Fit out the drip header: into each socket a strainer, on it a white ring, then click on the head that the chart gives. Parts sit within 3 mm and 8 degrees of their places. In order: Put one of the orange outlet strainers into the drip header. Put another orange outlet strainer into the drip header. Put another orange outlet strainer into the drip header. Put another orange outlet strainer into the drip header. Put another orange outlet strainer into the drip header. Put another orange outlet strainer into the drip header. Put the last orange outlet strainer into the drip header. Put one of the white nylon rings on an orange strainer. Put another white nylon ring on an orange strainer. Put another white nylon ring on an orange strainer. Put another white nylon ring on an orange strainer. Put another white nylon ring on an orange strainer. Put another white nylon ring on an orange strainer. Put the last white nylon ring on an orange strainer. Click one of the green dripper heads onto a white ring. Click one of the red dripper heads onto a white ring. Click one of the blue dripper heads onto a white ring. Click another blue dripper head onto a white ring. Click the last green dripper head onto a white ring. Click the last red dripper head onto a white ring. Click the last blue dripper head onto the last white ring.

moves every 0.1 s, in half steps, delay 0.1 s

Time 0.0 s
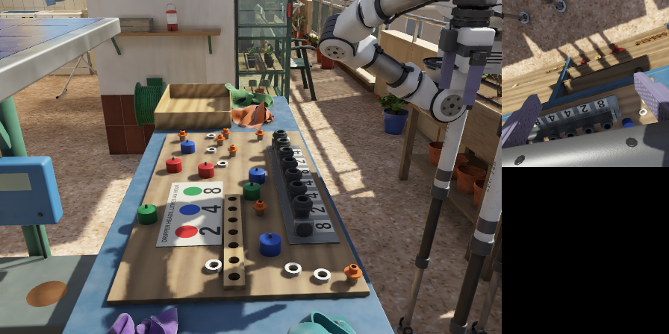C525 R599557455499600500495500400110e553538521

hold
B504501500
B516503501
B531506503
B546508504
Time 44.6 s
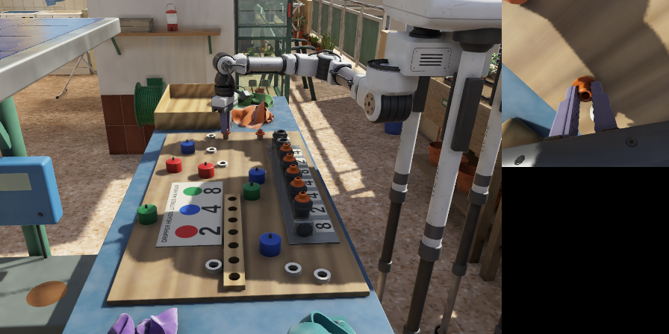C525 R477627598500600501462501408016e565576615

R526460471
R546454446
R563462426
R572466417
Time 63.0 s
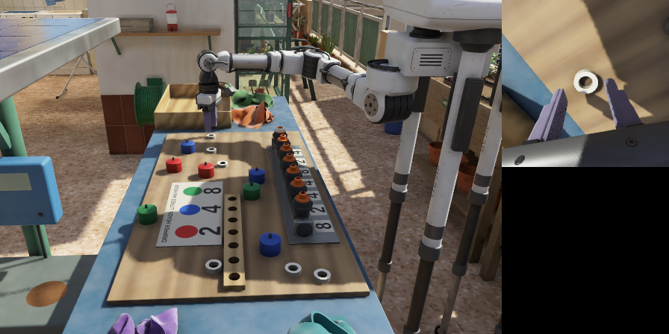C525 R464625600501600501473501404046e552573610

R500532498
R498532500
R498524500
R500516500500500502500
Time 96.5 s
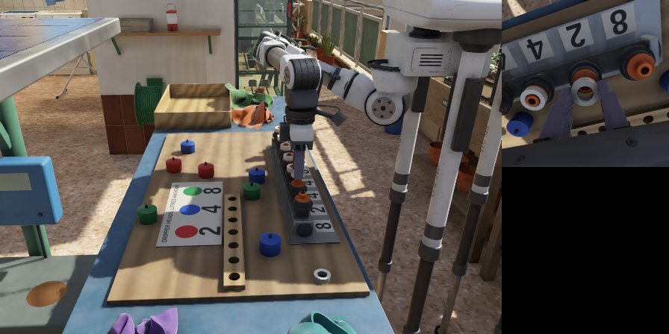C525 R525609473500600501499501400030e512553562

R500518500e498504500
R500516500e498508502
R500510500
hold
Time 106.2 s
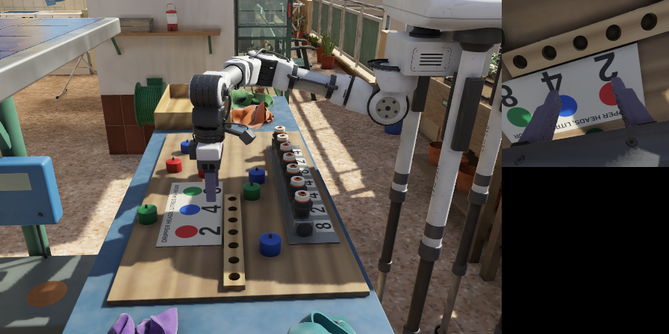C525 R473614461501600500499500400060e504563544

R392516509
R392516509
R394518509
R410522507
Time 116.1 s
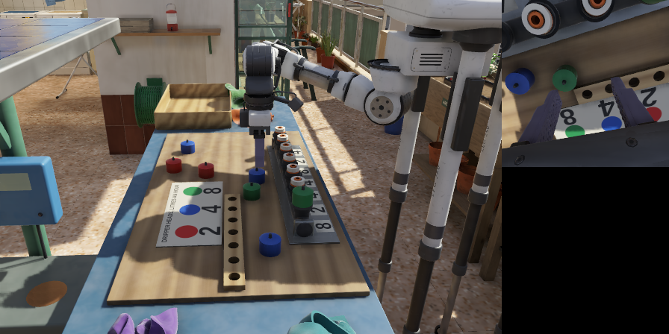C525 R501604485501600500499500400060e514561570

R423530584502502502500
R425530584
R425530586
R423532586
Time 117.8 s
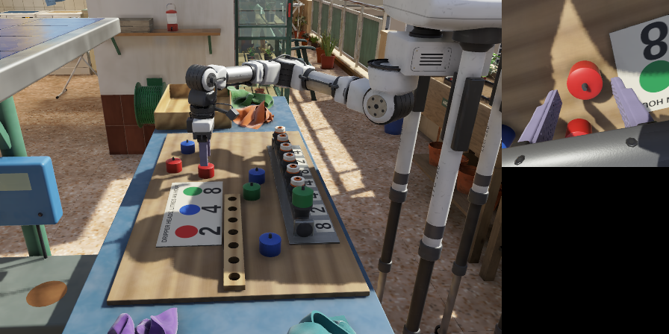C525 R466623525500600500499500400060e525575591

R500550500
R500536498
R500520500
hold
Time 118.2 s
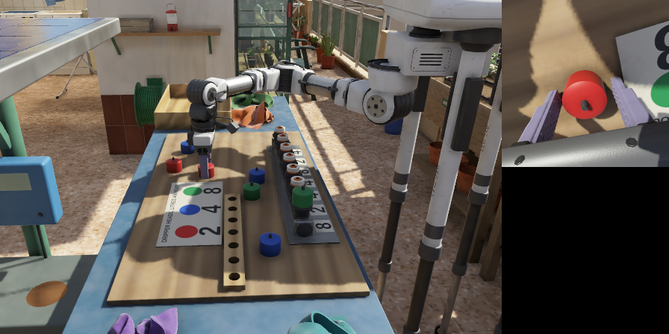C525 R466632525500600500498500400060e526580591

hold
R500500500500498500481
hold
R500500500500500500500
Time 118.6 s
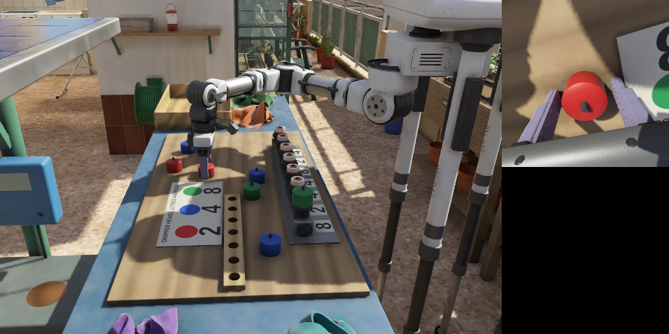C525 R466632525500600500499500400060e526580591

hold
hold
hold
hold
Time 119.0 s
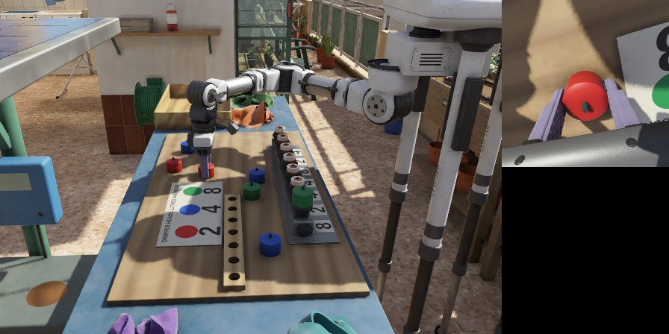C525 R466632525500600500499500400045e526580591

hold
R512480490500500500490
R528460476500500500490
R553454455500500500490
R571460439
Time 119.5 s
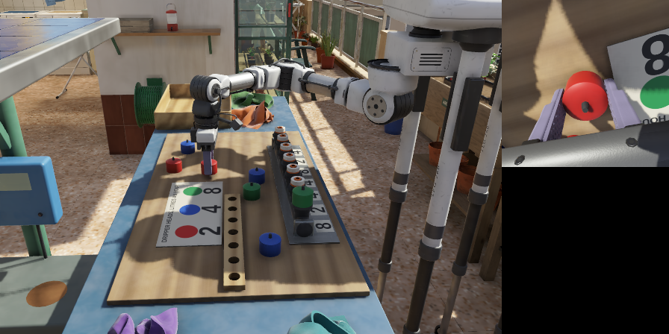C525 R470627522500600500499500400045e526578591

R580464431
R583466429
R583466429
R583466429
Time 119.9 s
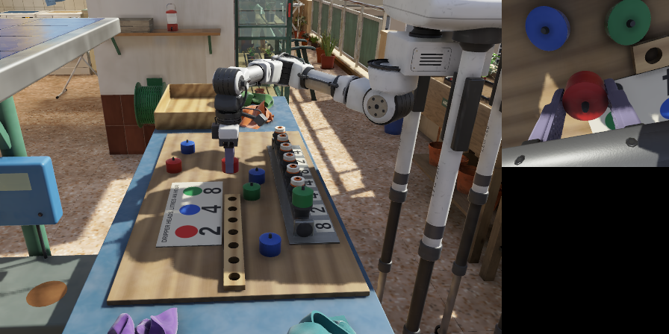C525 R486620507500600501499501400045e524573588

R585466429
R584466431
R582464431
R581466429
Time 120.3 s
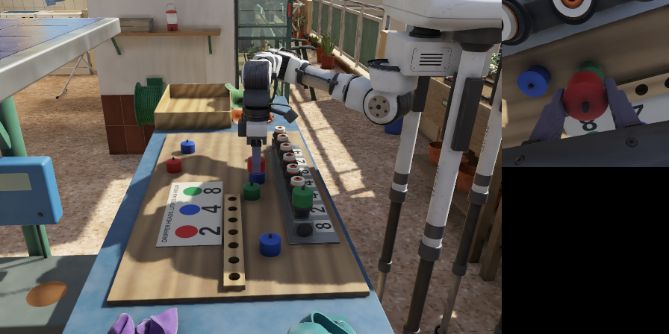C525 R503613493500600501499501400045e519567581

R583466429
R580468431
R569482441
R553496455
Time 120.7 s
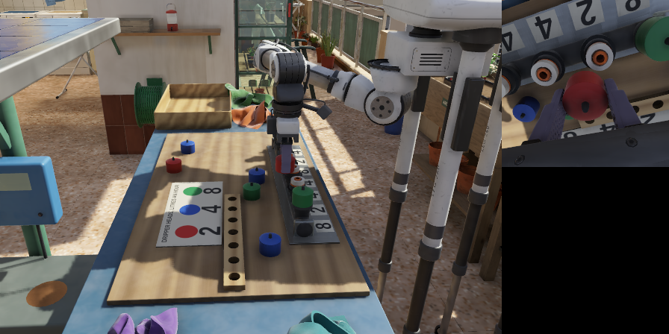C525 R520606478500600501499501400045e513560568

R530502476
hold
hold
hold
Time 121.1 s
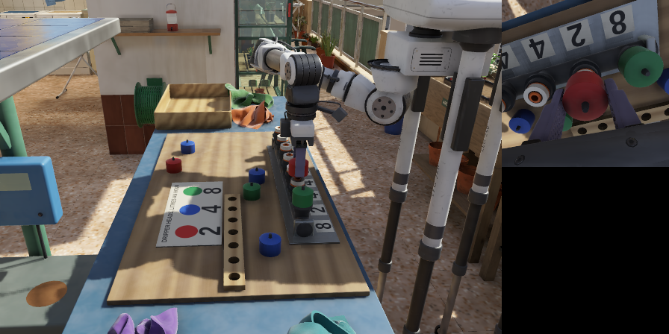C525 R525606473500600501499501400045e510557561

hold
R500510500
R500520500
R500530500
R500534500
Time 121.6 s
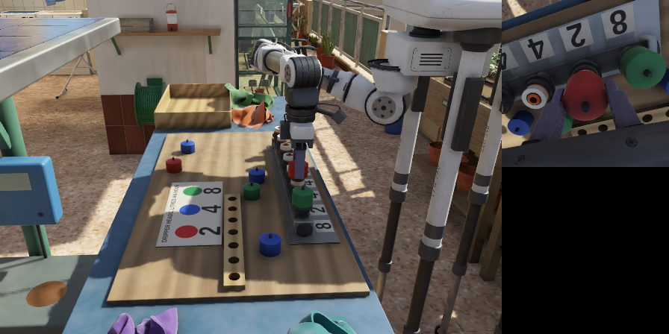C525 R525608473500600501499501400045e510558561

R500534500
R500530500
R500530500
R500530500
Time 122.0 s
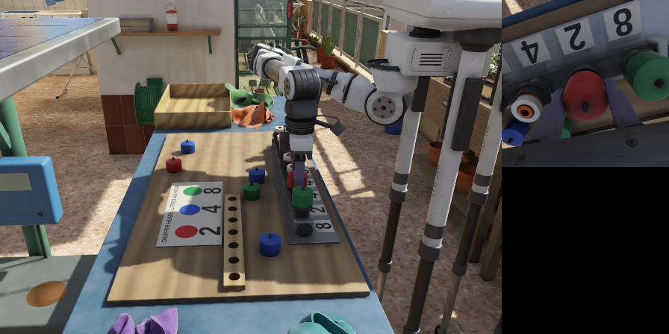C525 R525615473500600501499501400045e509561561

R500528500
R500526500500500498500
hold
hold
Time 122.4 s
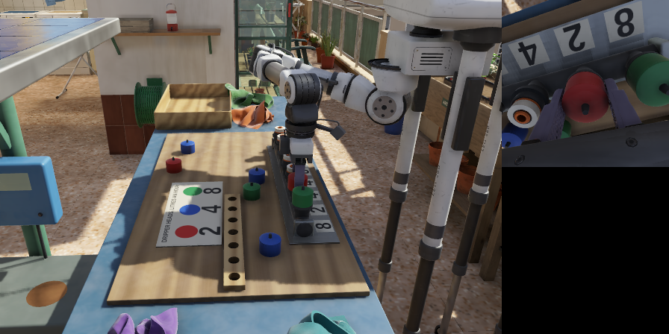C525 R525617473499600500499500400045e509562561

R500508500
R500496500
R500494500
hold
hold
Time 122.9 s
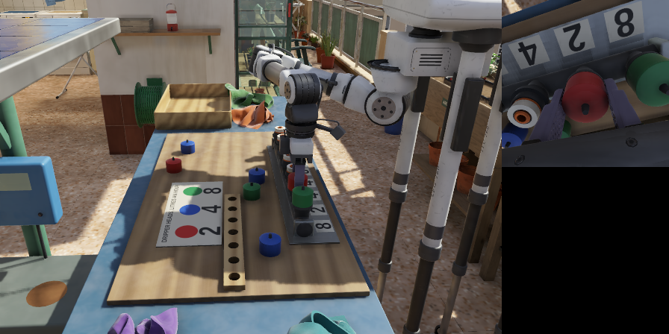C525 R525617473500600500499500400045e509562561

R500494500500500498515
hold
hold
hold
hold
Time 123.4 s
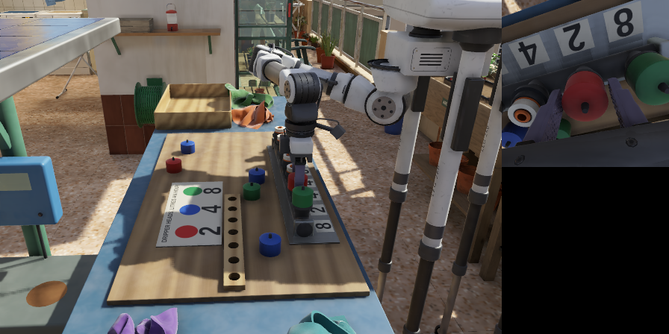C525 R525616473500600500499500400059e509562561

hold
hold
hold
R500476500
R498448498
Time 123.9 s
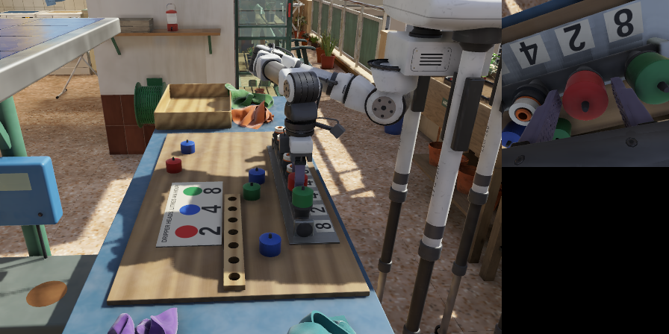C525 R525616473500600501499501400060e509562561

R499420496
R495414489
R483446463
R469492433
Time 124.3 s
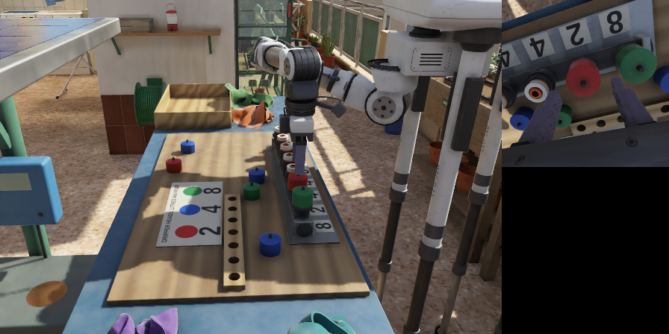C525 R525602472500600500499500400060e511555560

R461530416
R461546416
R461552418
R461554418
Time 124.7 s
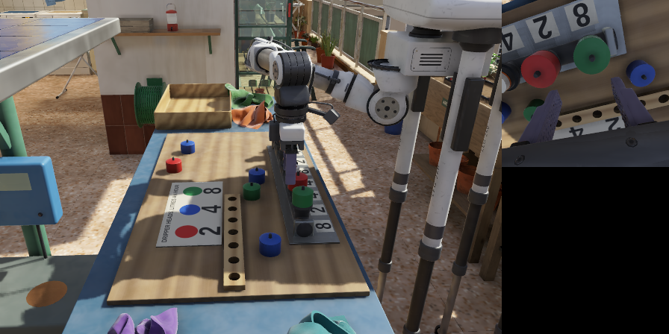C525 R518604457501600501499501400060e506556545

R461556416
R465556420
R471552435
R480546455
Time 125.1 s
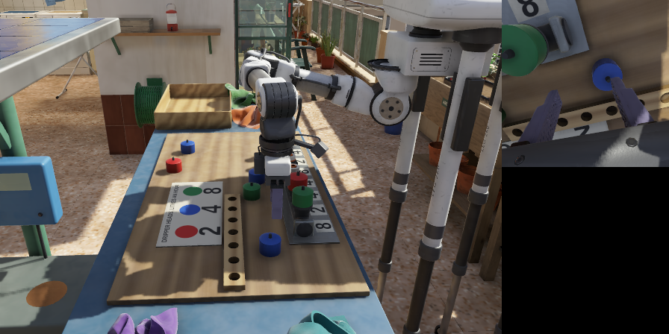C525 R510615440501600501499501400060e503561529

R489530476
R495512491500500502500
hold
hold
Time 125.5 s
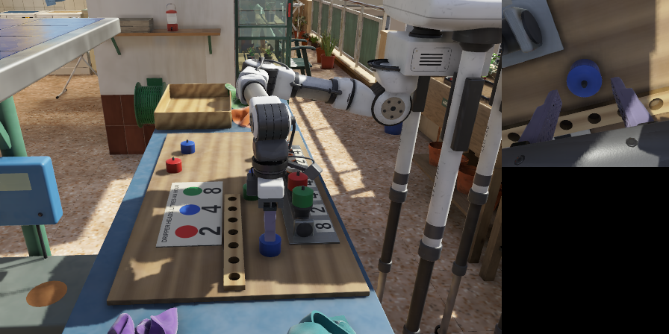C525 R507621434501600501499501400060e503565523

R502518502
R504536503
R504548503
R502548500
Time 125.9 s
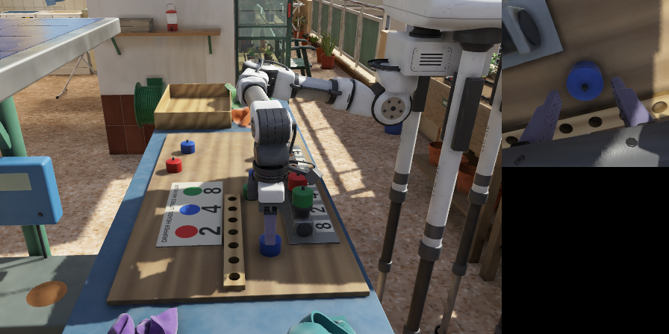C525 R507625435500600501499501400060e502566523

R500536500
R500520500
R500508500
hold
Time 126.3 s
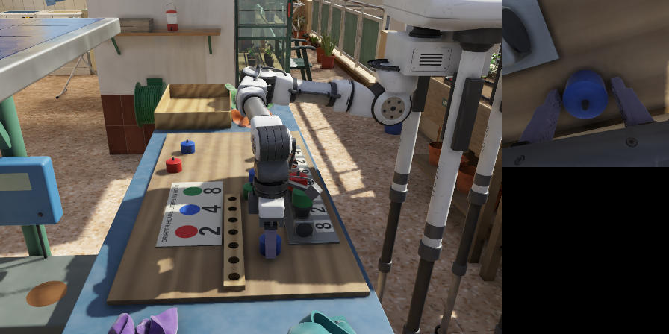C525 R507632435500600501499501400060e502570523

hold
R500500500500500500481
hold
hold
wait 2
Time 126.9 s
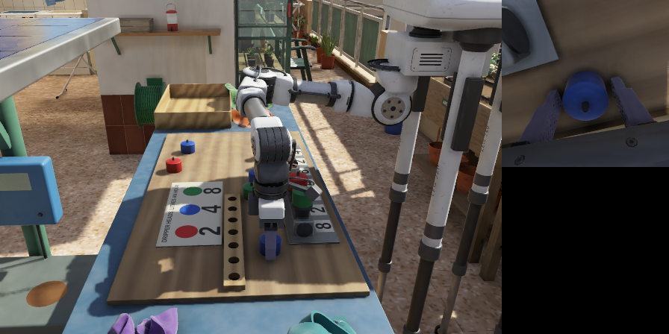C525 R507632435500600501499501400058e502570523

hold
hold
R500500500500500500495
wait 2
R500472500500500500490
R500444502
